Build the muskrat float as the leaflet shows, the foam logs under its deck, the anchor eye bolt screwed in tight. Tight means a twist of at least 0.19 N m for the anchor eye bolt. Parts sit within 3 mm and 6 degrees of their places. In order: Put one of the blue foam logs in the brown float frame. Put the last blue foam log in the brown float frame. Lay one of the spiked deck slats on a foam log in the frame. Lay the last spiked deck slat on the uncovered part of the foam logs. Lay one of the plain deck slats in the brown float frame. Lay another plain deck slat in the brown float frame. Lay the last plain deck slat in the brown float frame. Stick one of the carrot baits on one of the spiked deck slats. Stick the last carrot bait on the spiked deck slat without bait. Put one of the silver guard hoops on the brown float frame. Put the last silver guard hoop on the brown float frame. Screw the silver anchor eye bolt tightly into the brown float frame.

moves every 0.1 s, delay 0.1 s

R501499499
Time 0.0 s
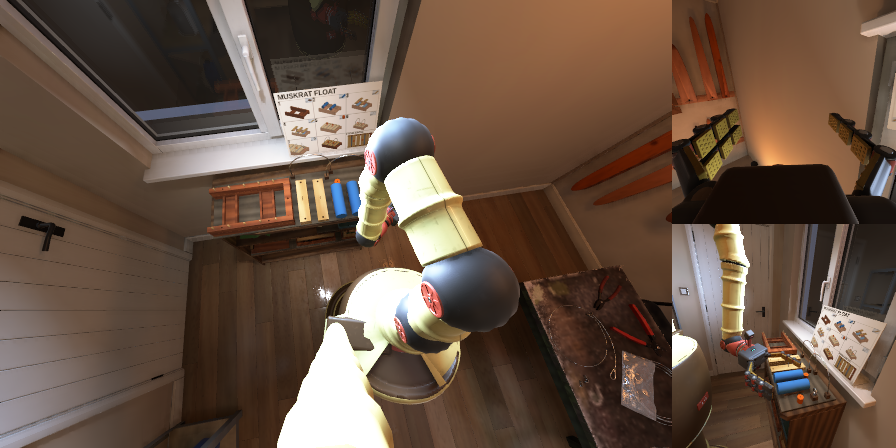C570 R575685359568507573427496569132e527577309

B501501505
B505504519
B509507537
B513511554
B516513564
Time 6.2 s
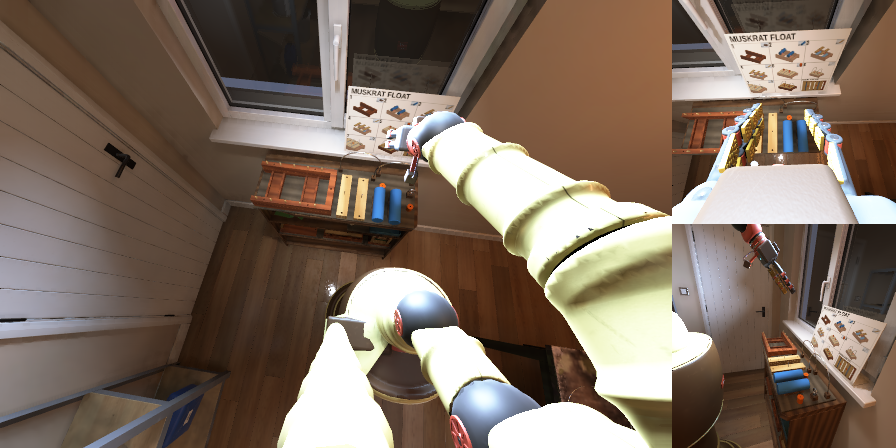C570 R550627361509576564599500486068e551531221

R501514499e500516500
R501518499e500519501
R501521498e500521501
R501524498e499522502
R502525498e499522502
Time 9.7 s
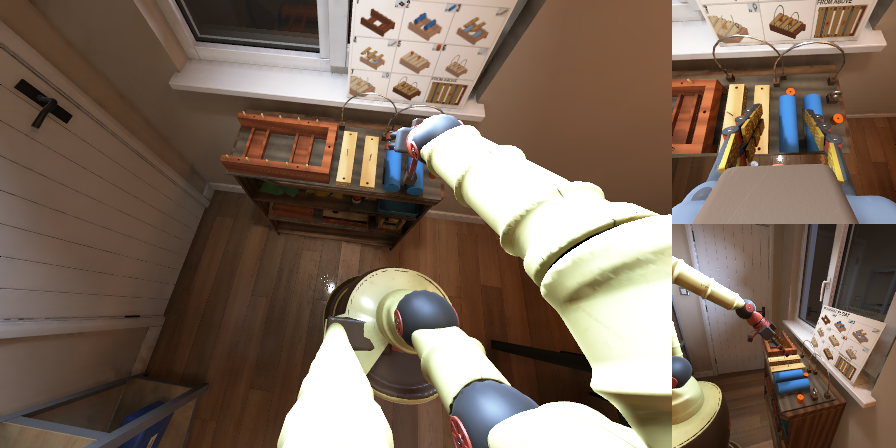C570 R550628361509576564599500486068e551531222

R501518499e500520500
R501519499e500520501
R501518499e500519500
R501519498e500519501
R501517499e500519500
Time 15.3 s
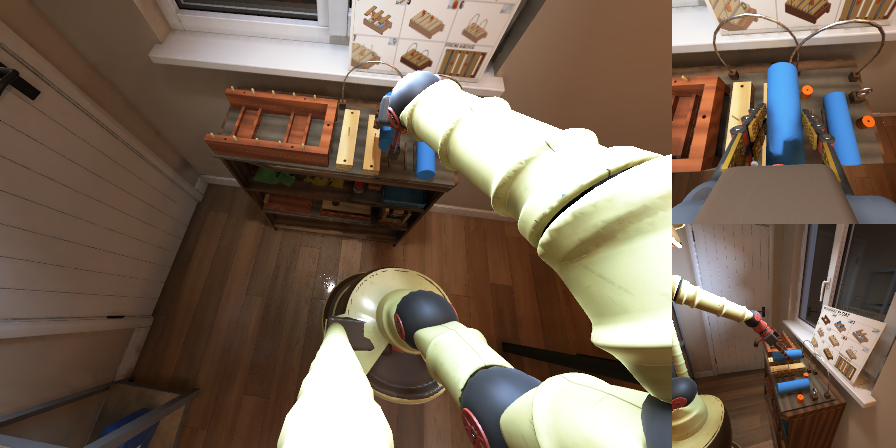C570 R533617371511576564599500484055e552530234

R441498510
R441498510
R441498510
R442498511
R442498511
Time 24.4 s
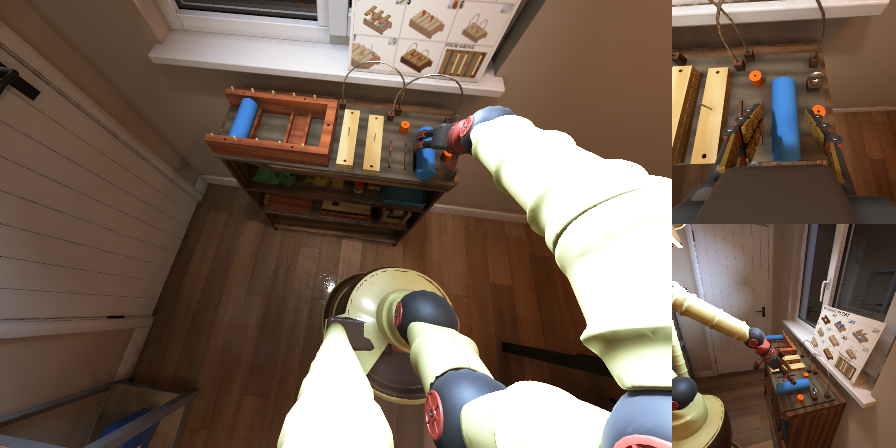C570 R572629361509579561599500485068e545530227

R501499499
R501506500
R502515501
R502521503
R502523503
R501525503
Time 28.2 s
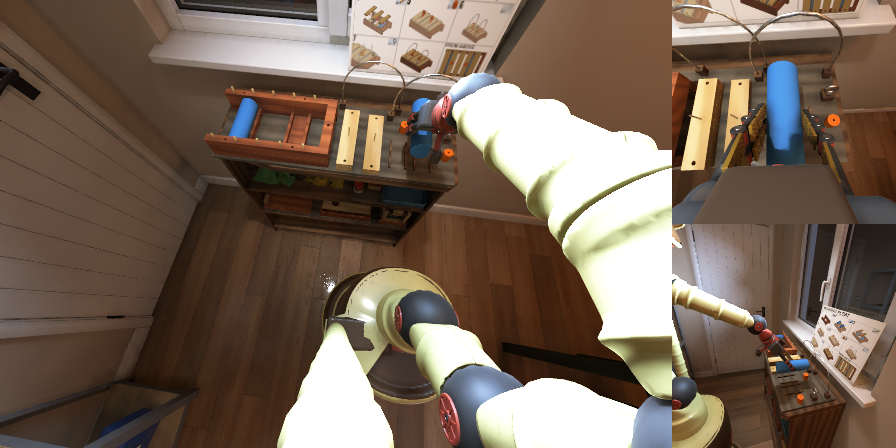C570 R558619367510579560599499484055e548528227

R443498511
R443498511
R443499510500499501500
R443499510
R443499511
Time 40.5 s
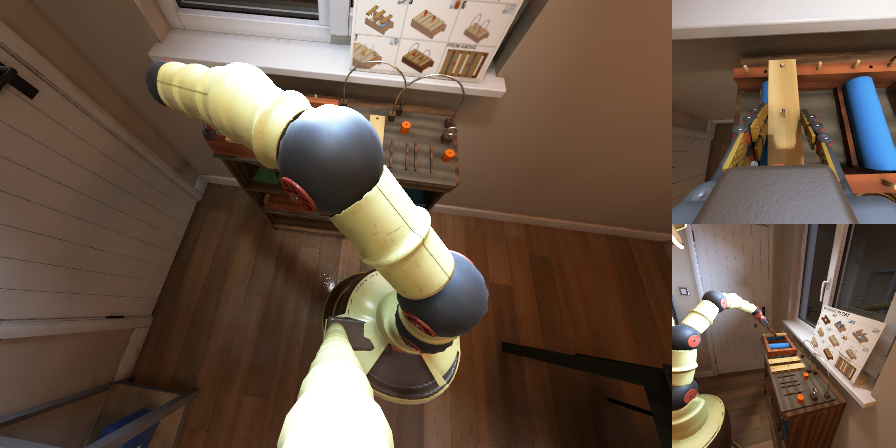C570 R429630394510577563599500485051e500549284

R501503499499500499515
R501503499499500499507
hold
hold
hold
R502502498
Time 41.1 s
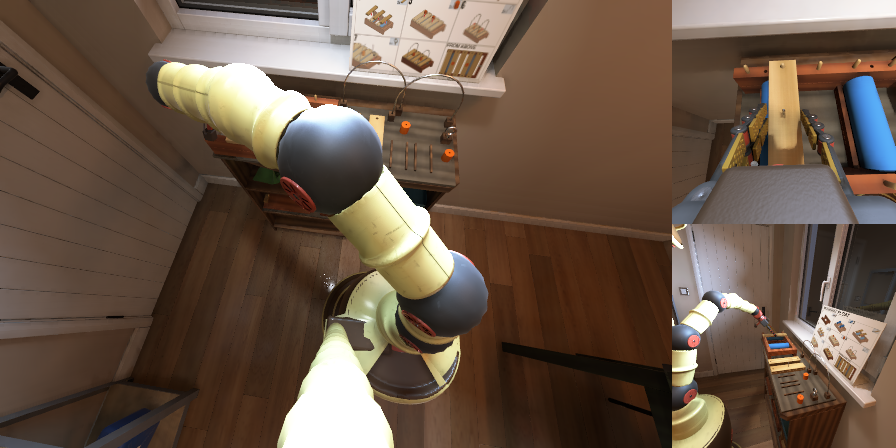C570 R429631394509577563599500485058e500550284

hold
hold
hold
R502483498
R505466497499500499504
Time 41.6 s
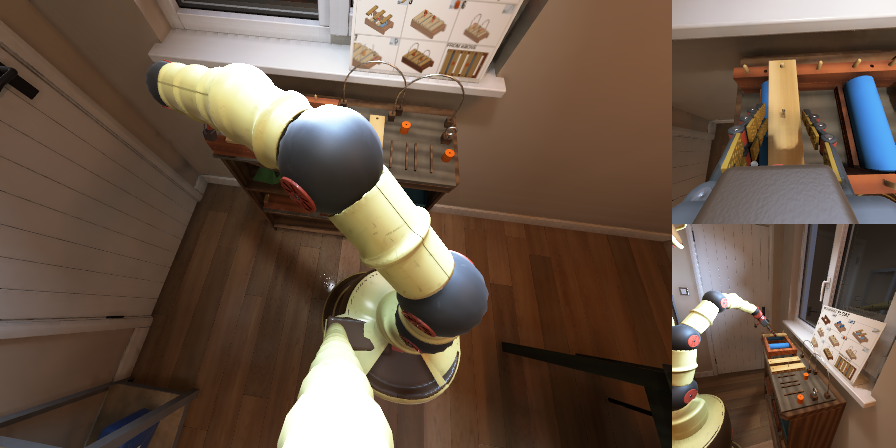C570 R429630394510577563599500485059e500549284

R520460495
R540472491
R554486489
R558493488
R559499487500500500497
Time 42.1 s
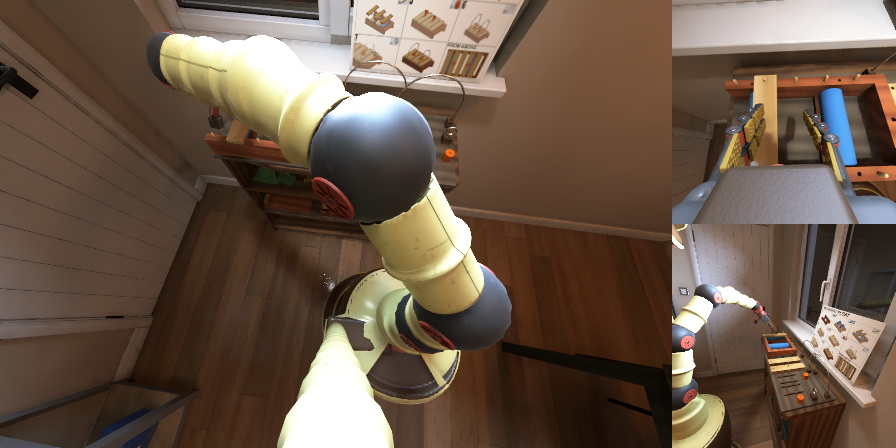C570 R442618391510577562599499485063e511541278

R559499487
R560498487
R559498487
R559498486
R559499486499501500500
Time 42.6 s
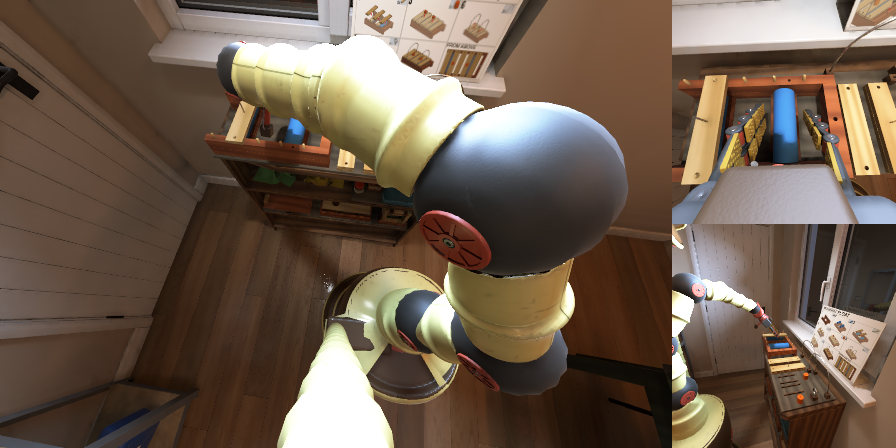C570 R471618385509577563599500486062e530533265

R559498487
R560498487
R559498487
R559498487
R559498487
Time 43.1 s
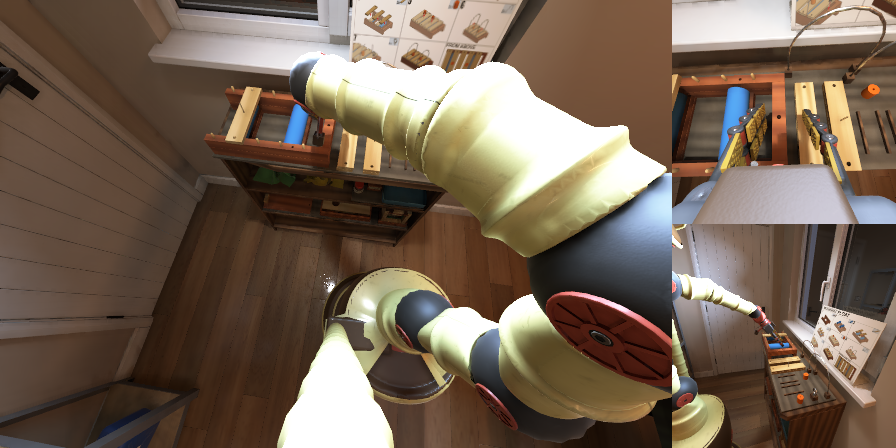C570 R501618378509578562599500486060e545530250

R559500488
R554508488
R546518490
R530532493
R514540497
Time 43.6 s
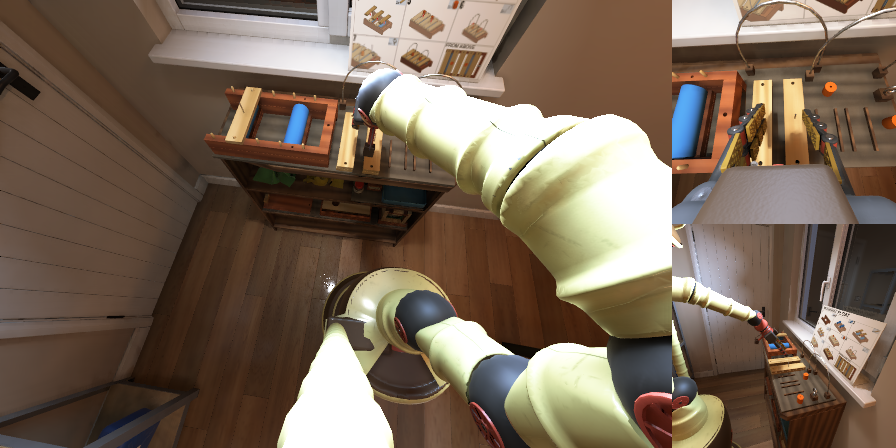C570 R528622373509578562599500486060e551530237

R504536498
R501523499
R501510498
R501504498
hold
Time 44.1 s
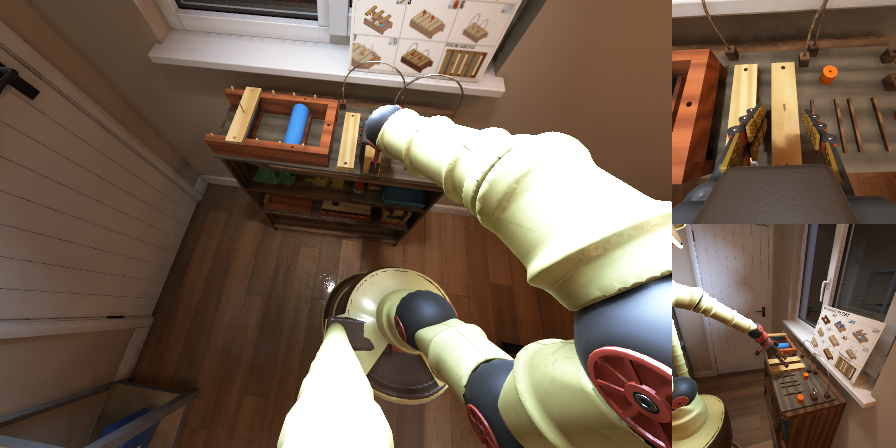C570 R531637372510578562599500485060e550532241

hold
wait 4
R501498498
hold
hold
hold
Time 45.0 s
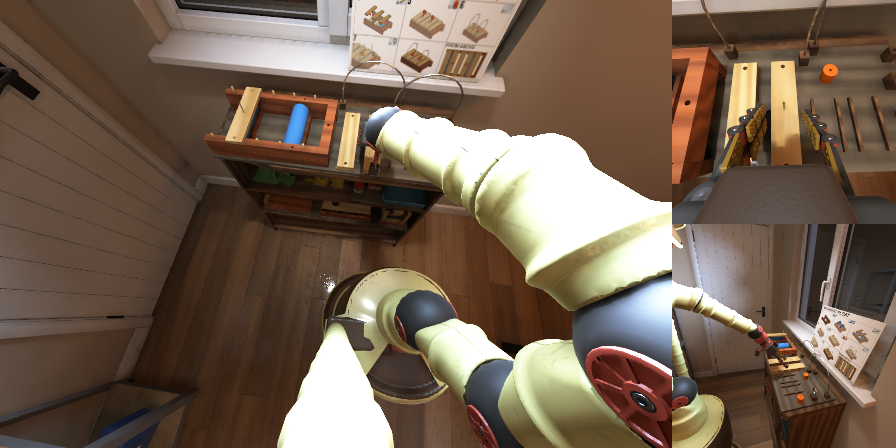C570 R531637372510578562599500485060e550532241

R502504504
R503510508
R504516512
R504516512
R503510508
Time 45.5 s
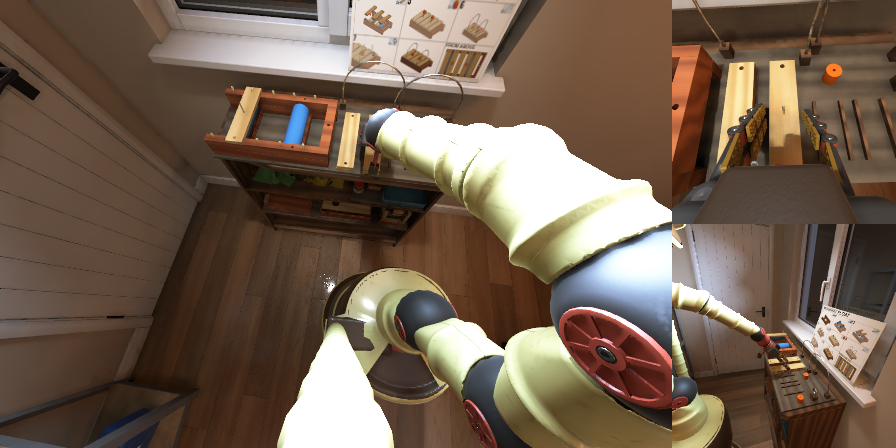C570 R532643377510578562599500485060e548534248

hold
hold
R500498498500500500481
hold
hold
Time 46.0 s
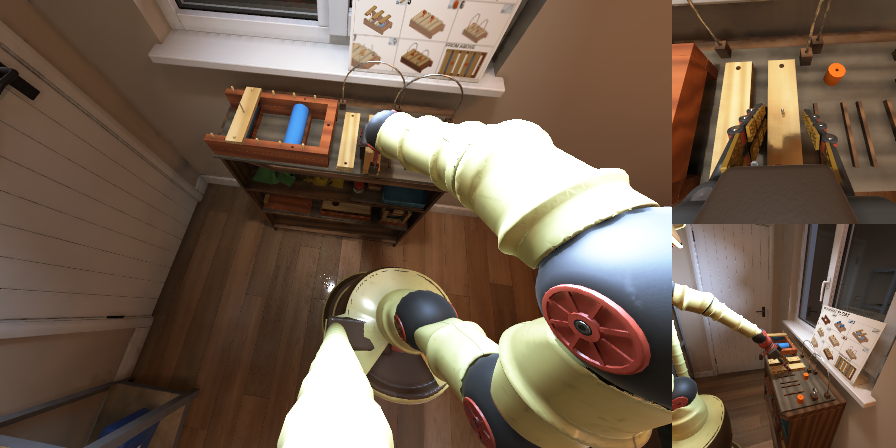C570 R533644377510578562599499485060e548534249

hold
hold
hold
hold
hold
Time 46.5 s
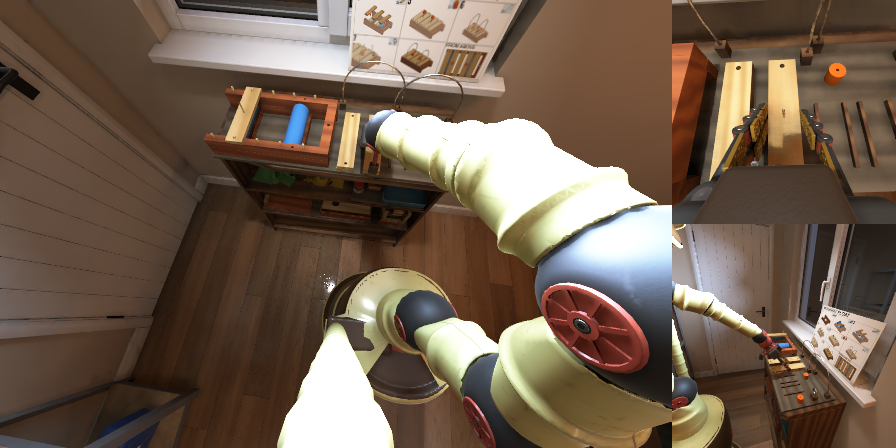C570 R532644377510578562599499485051e548534249

R501475499
R500452499
R494438500
R485446501
R468463506
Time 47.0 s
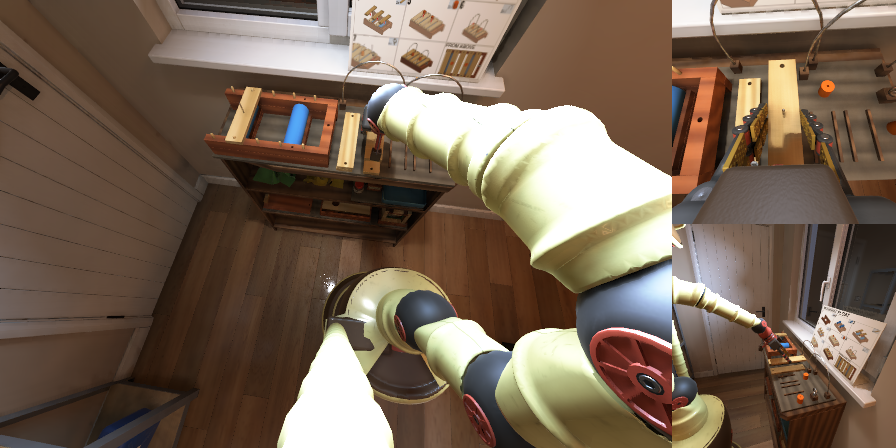C570 R531627377510578562599500485051e549530244

R453482508
R444495509
R441498508
R442498507
R443498507
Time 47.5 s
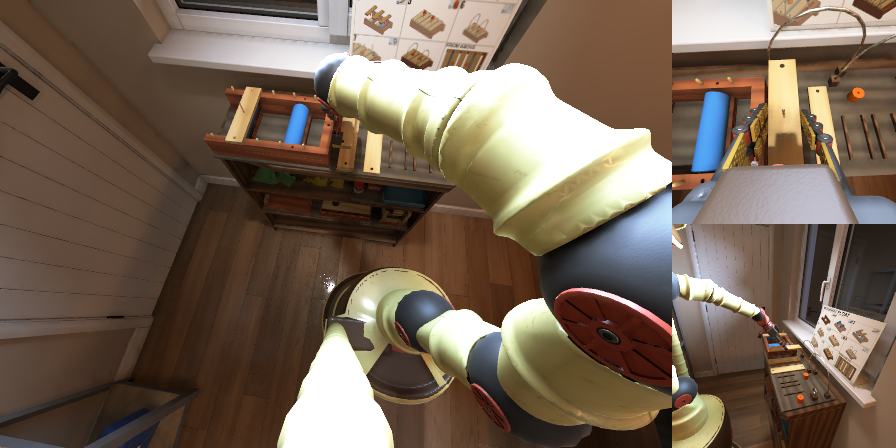C570 R506621382511578562599499484051e545530251

R443497508
R442498508
R442498508
R444499507
R452504506
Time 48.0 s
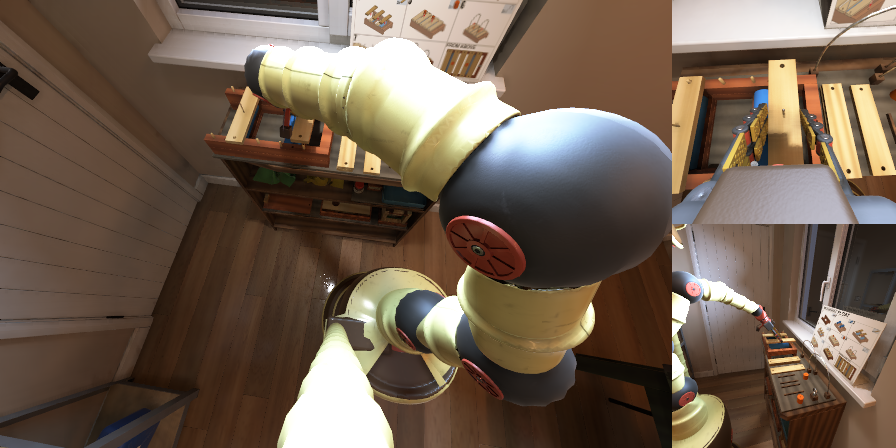C570 R477621386511578561599499484051e533533264

R462508505
R479507502
R492501500
hold
hold
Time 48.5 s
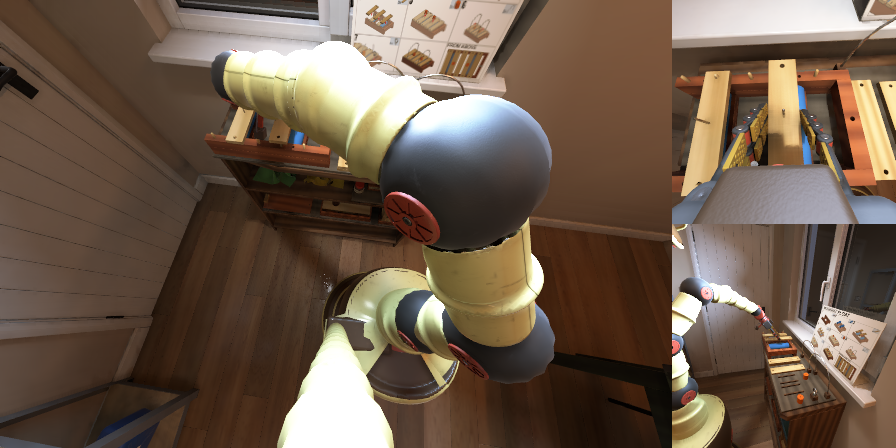C570 R463624388510578562599499485051e524536271

hold
hold
hold
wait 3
R501499499
R501501499
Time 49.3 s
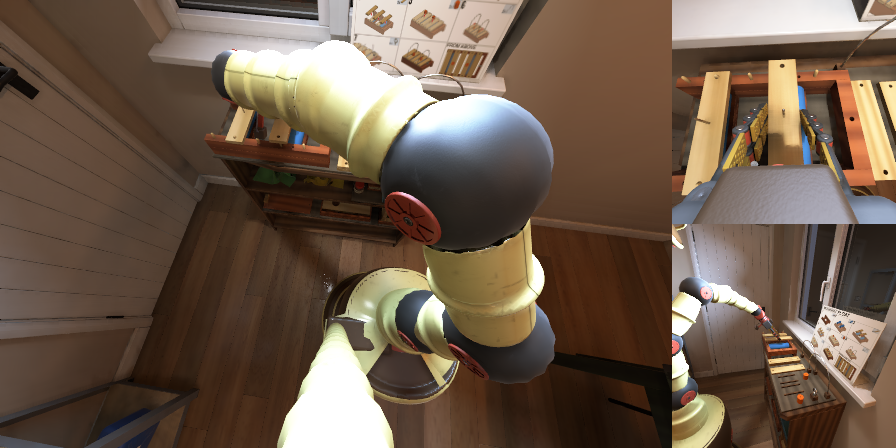C570 R463624388510578562599500485051e524536271

R501504499
R501507498
R501512498
R501514498
R501510499
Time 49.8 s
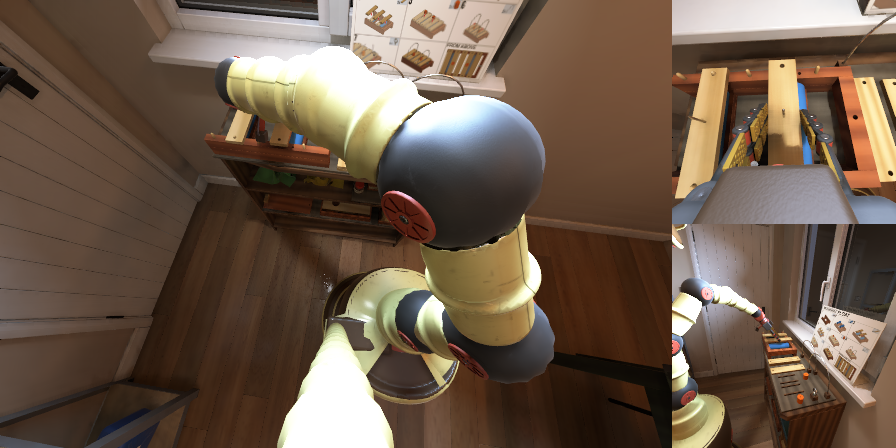C570 R463627388510578562599500485051e523537272

hold
hold
R501499499500500500515
R501499499500500500507
hold
hold
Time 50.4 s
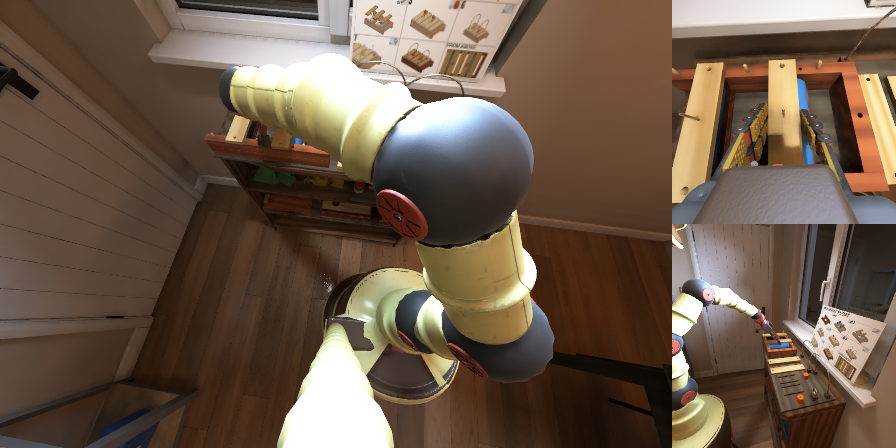C570 R463630388510578562599500485054e522538273

hold
hold
hold
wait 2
R501480499
R504464498500500500505
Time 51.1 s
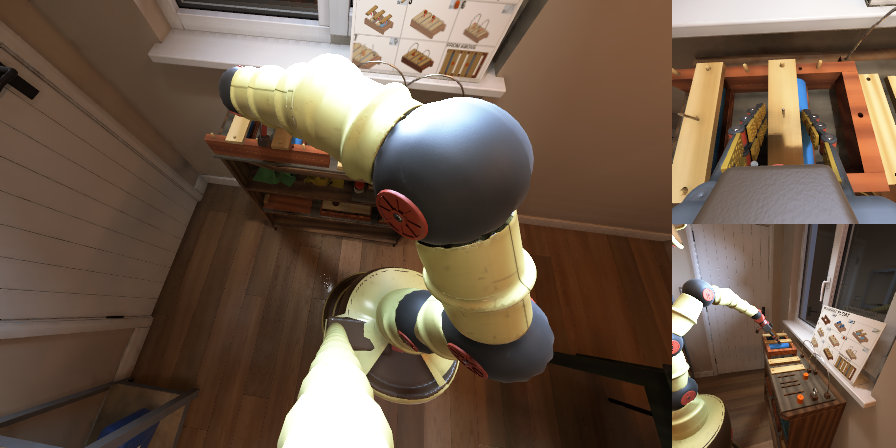C570 R463630388510578562599499485058e522538273

R518461494
R535476489
R547488487
R552494486500500500505
R554498485500500500497
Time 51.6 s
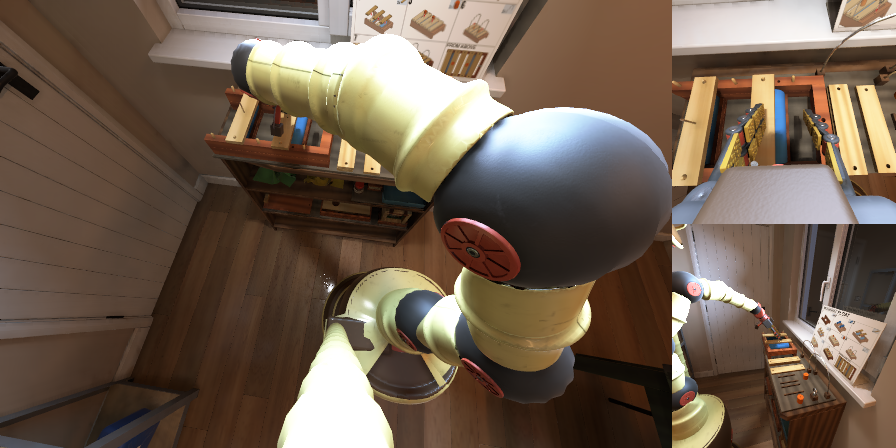C570 R477618384509578562599500485064e532533264

R553498485
R553499485
R552501485501501500507
R547510487
R539521488
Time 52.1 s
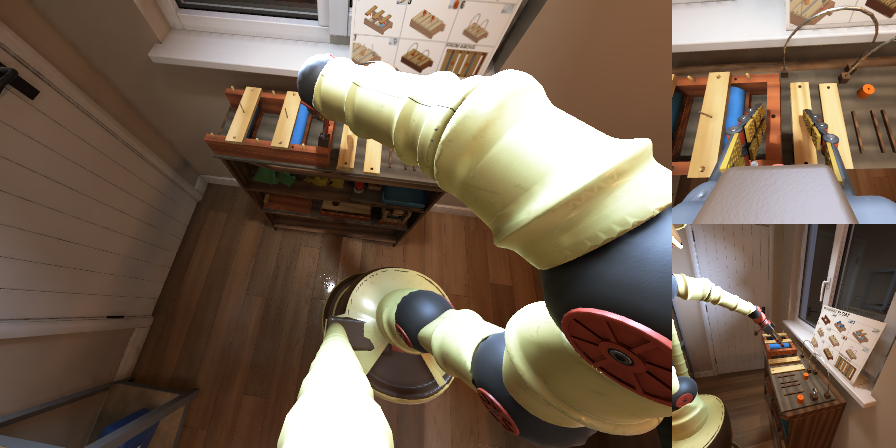C570 R503618377508577563599501486060e545530249

R524533493
R511538496
R502533498
R501522498
R501510498
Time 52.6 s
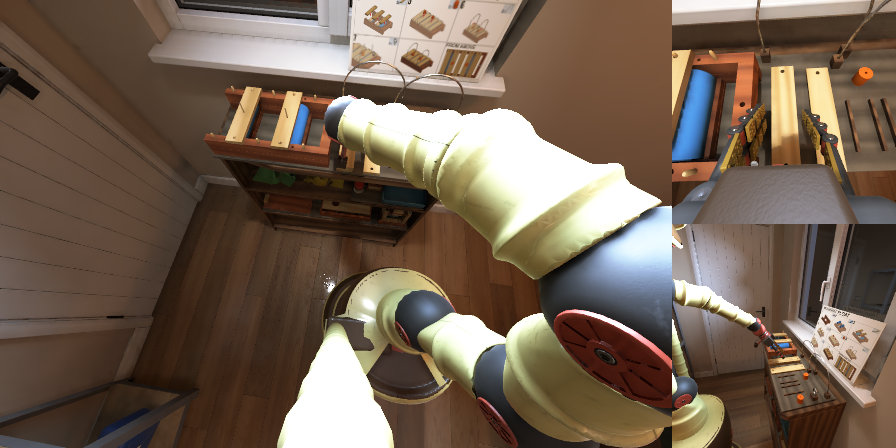C570 R511635375509577563599500485061e546533249

R502504498
hold
hold
hold
R501505504
R501512508
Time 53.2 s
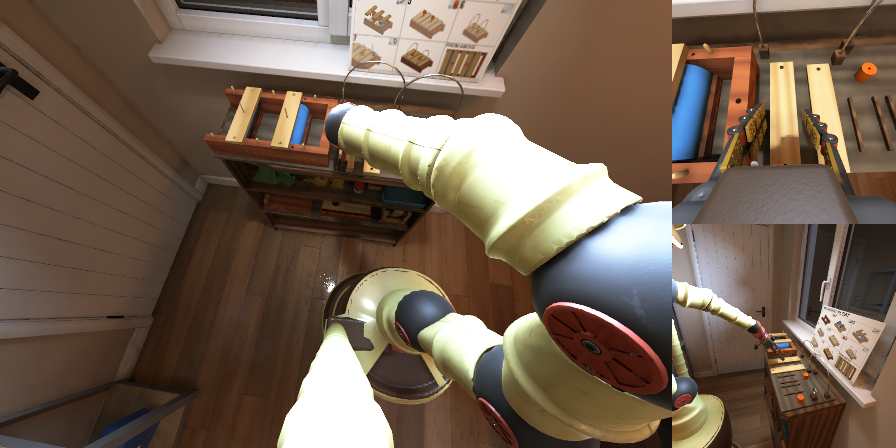C570 R512637375509577563599500485061e546533249

R502518513
R503517514
R503511509
hold
hold
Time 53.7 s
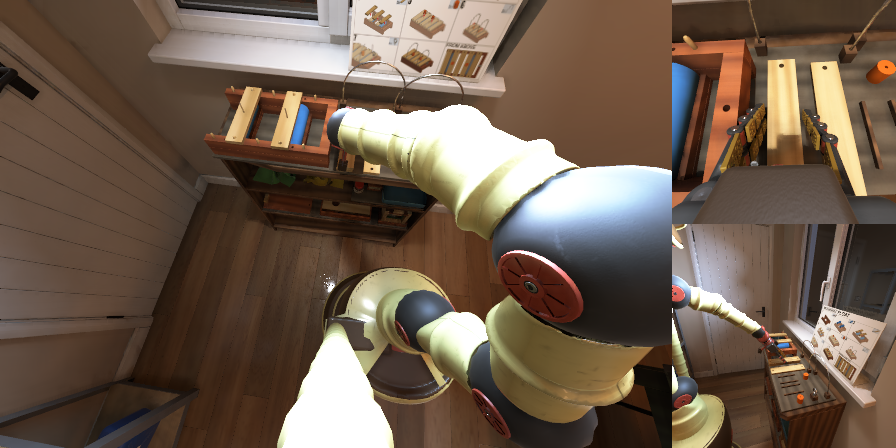C570 R512645381509577563599500485061e543536256

R501497498500500500481
hold
hold
hold
Re499495503
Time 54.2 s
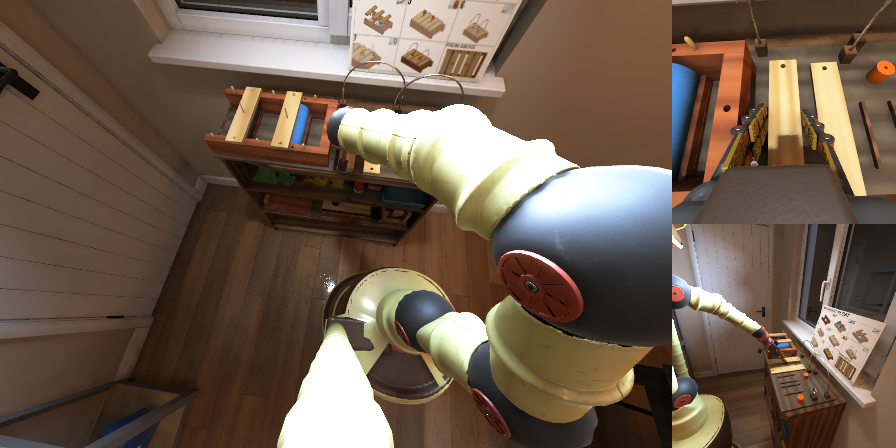C570 R512645381509577563599500485052e543536257

hold
hold
hold
R500475499
R500451499
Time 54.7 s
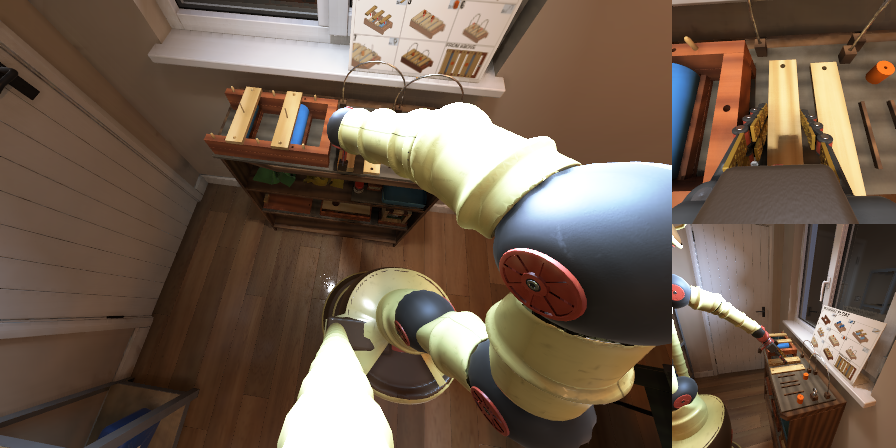C570 R512643381510577563599500485051e543534256

R500435499
R499439499500500500500
R486447502
R471458504
R455475507
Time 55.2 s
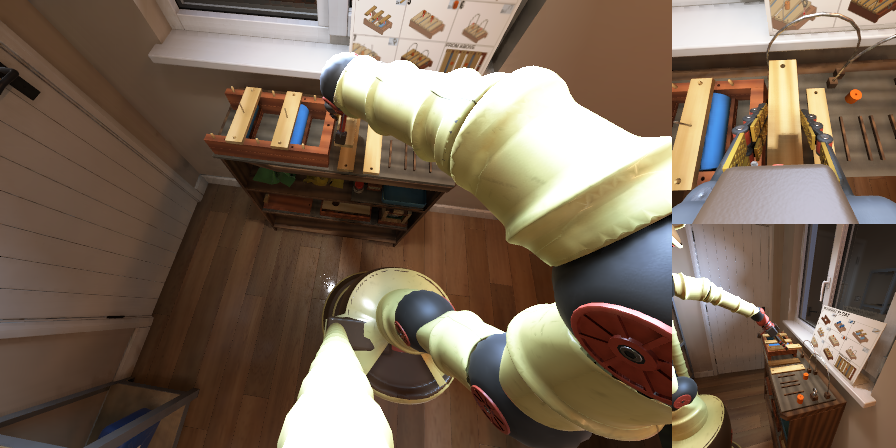C570 R508617381509577563599500485051e546529249

R446489508
R442497508
R441498507
R442498507
R442498507
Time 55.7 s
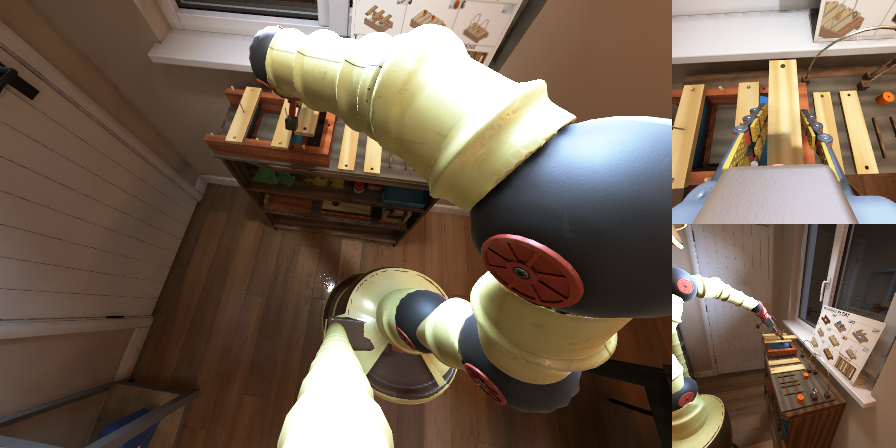C570 R481613385510577562599499485051e537530260

R442498508
R442498508
R442498508
R442498507
R442498507
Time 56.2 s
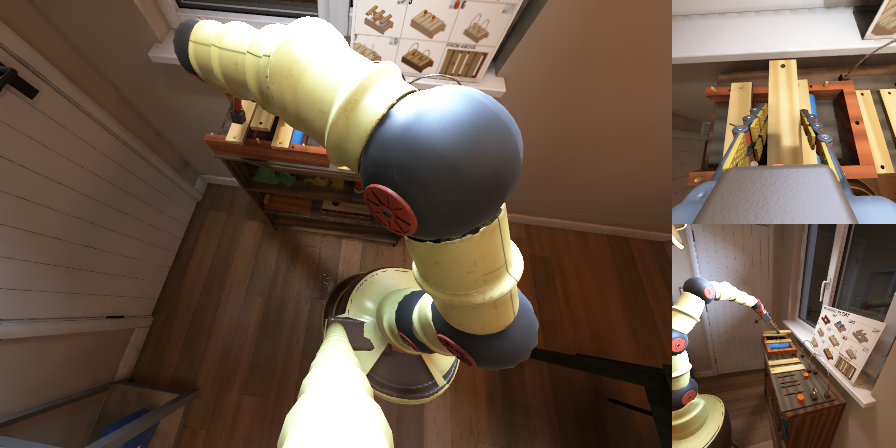C570 R452613390510578562599499485051e519536273

R442498508
R442498508
R443499508
R447503507
R454510506
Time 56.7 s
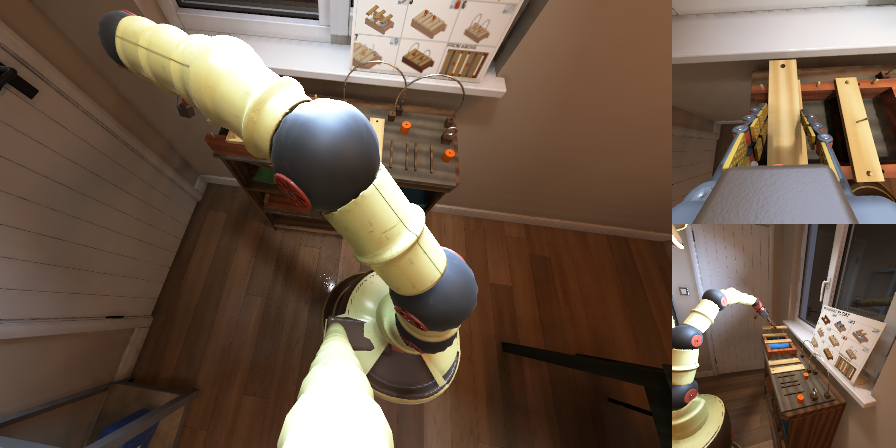C570 R422613395510578562599500485051e499548284

R472521503
R490527500
R501519499
R503506499
R502498499500500500500
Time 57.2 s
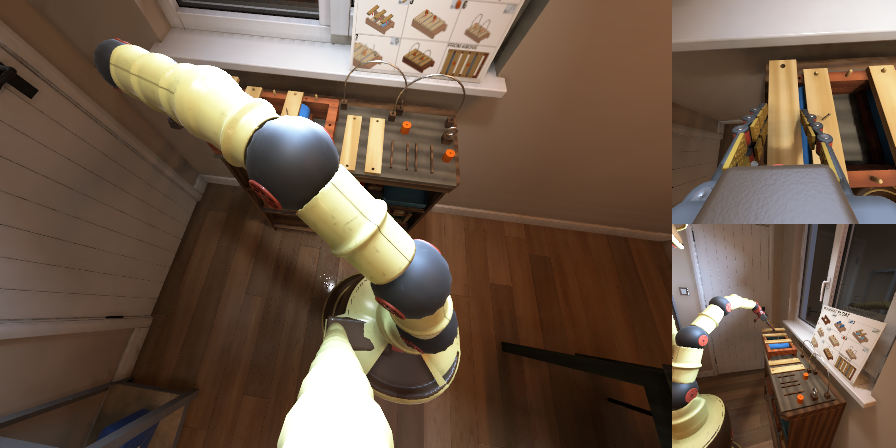C570 R412623396509577563599500485051e489557288

hold
hold
hold
hold
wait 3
R501501498500499500500
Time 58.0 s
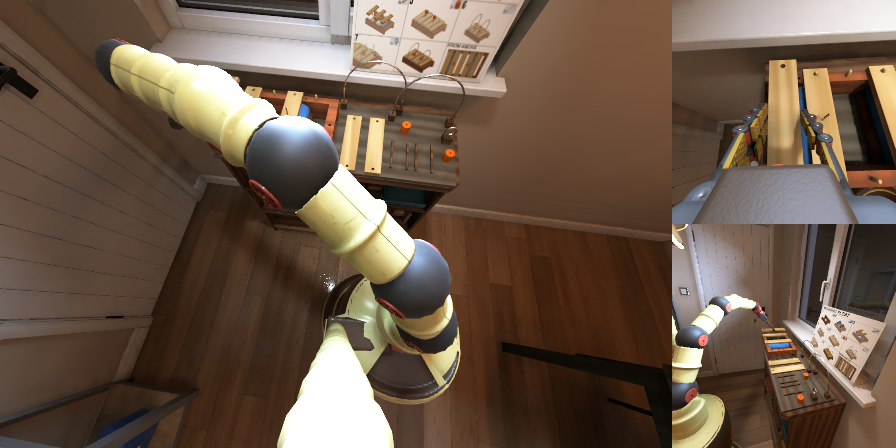C570 R412623396510577563599500485051e489557289

R501504498
R501507499500499500500
R501508499
R502512499
R502514498
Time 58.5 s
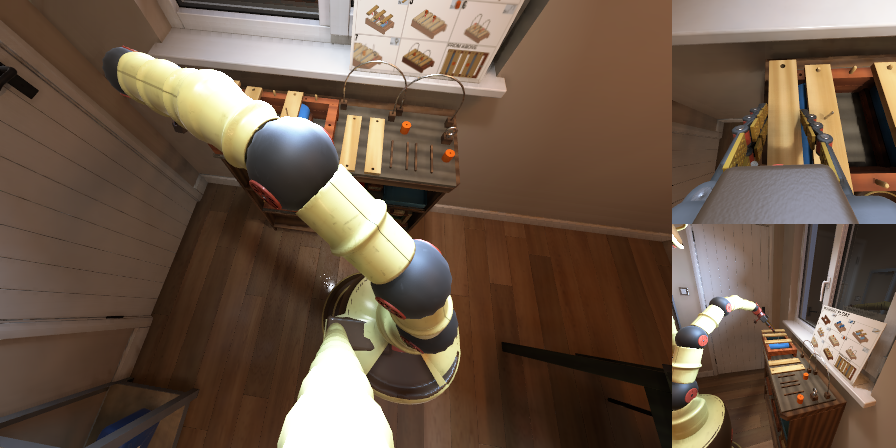C570 R412627396509577563599500486051e489557289

R501510498
hold
hold
hold
R501500499499500500514
R501500499499500500507
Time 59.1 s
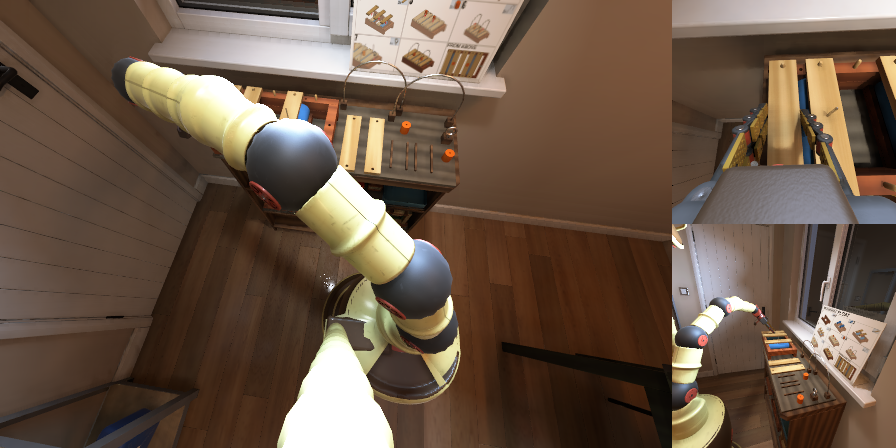C570 R412631396509577563599500486051e488558289

hold
hold
hold
hold
hold
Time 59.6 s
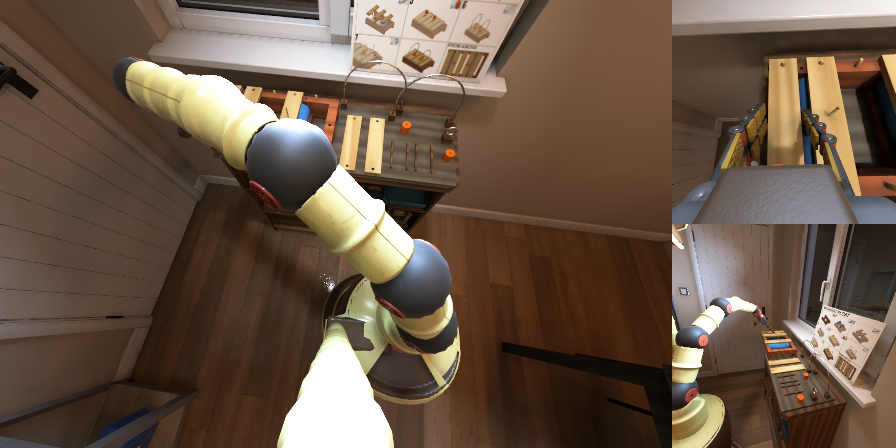C570 R412631396509578562599500486058e488558289

hold
hold
R501480499
R503462499500500500505
R512454497
R525464493
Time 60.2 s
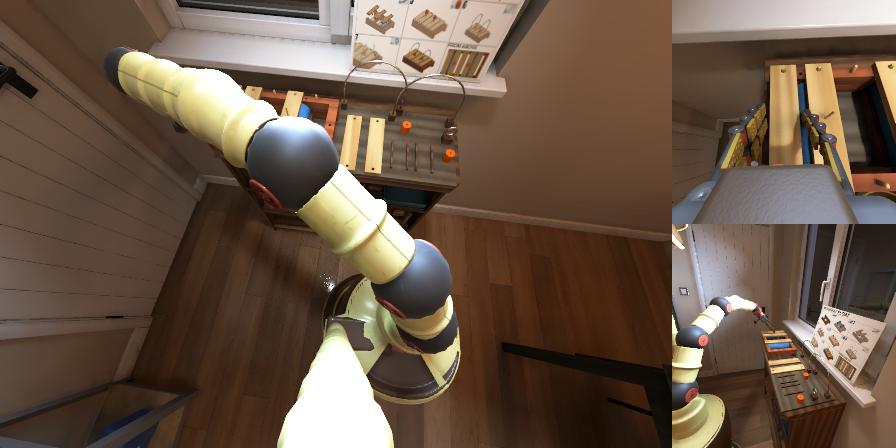C570 R413622396509578562599500486058e491555288

R539479491499500500500
R550491489498500501504
R556498488497500501497
R557498488
R556498488498501499500
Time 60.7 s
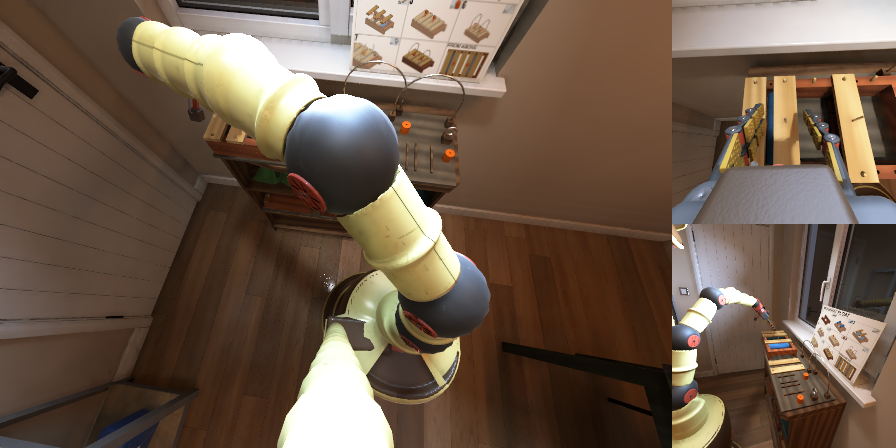C570 R434615392507579561599501487063e509542279

R555499487497501499507
R555498488497501500500
R556498488497501500500
R557497488
R556498487497500500500
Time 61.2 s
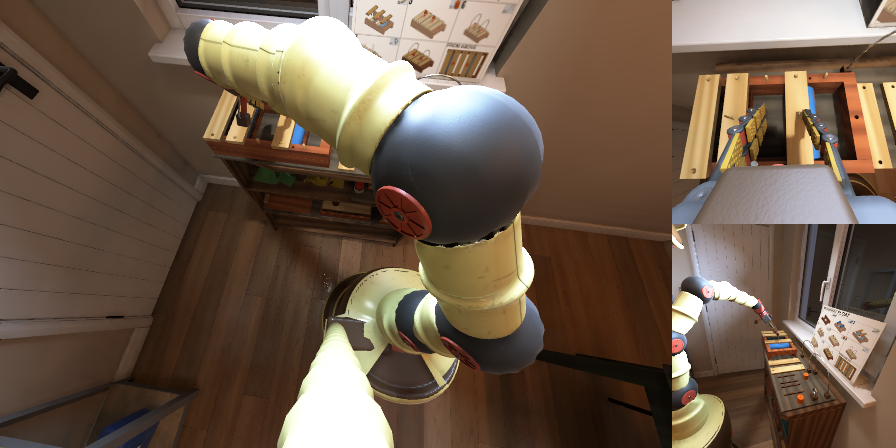C570 R459615387507581558599501486060e523535271

R556499487497500500500
R556498488497501500500
R556498488
R556498488498501499500
R556499488497501499500
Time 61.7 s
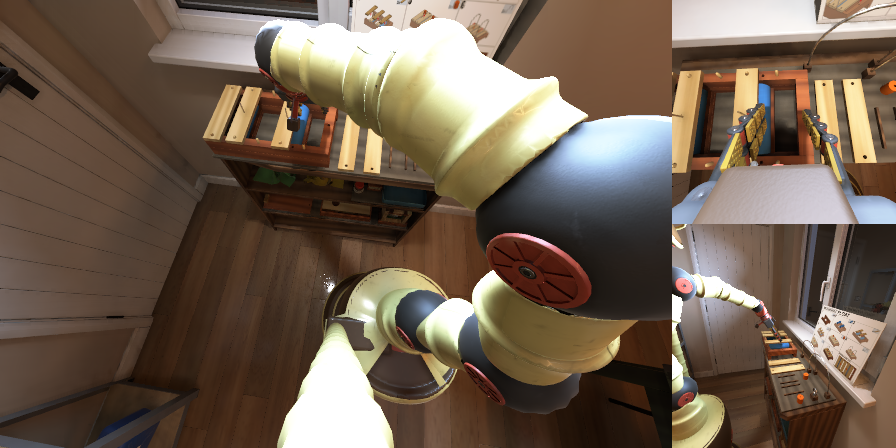C570 R487615381507583555599501486060e539530259

R556498488
R556498488498500500500
R556498488498500500500
R555501488497501500500
R552506489
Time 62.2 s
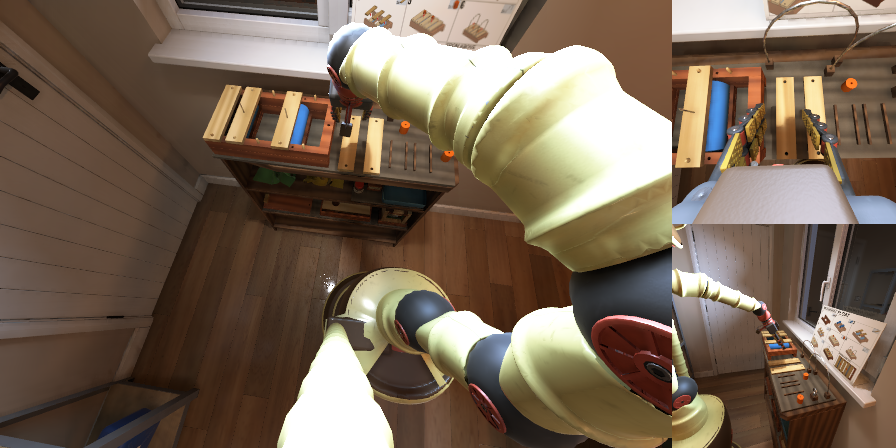C570 R515616375506585552599501487060e548528246

R540519491498501499500
R527532493
R513542497
R505543498
R501533498
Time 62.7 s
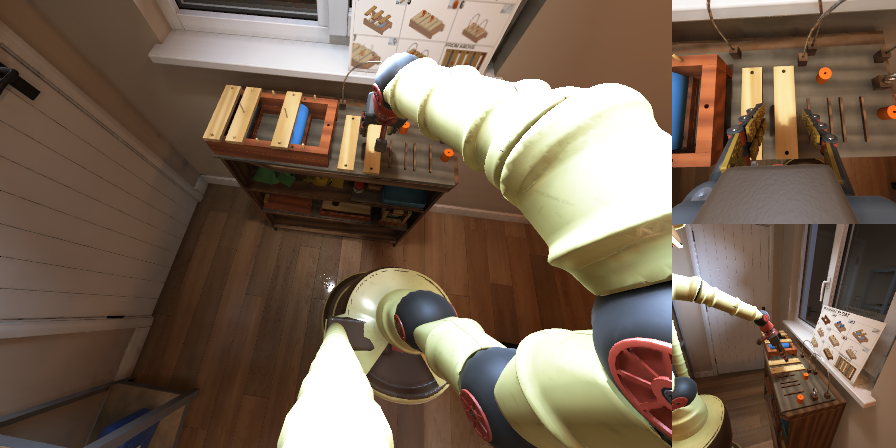C570 R532628372507587549599500486060e549529243

R501521498
R501510498
R501505498
hold
hold
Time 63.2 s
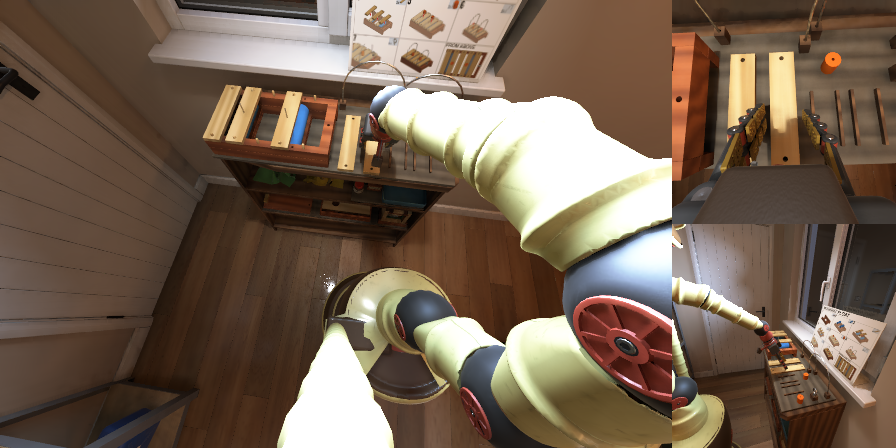C570 R532639371507587549599500486060e548530247

hold
R501504503
R501511506
R502518510
R502518510
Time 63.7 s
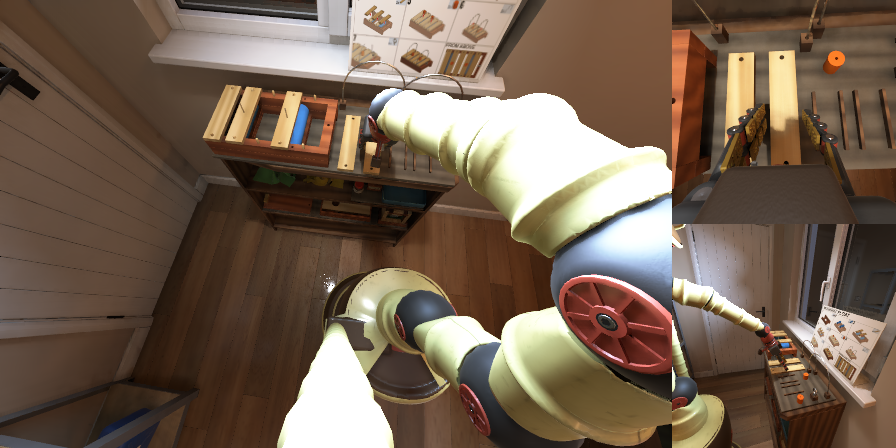C570 R532644374507587549599500486060e547531252

R502511506
R501503501
hold
R501500500500500500481
hold
